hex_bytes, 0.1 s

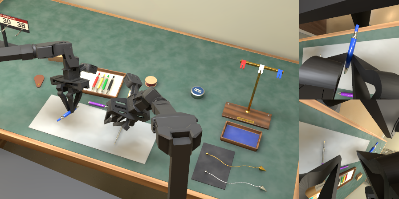R -56 1105 973, -61 77 19, -78 -55 -29, 34. L -189 1129 1041, 9 86 -50, -75 38 54, 9. Camera 1220, 4 72 70, 100 -6 0

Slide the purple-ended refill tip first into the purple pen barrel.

7D57BE81B8248936137D884187C7F66E485C8AAEB0
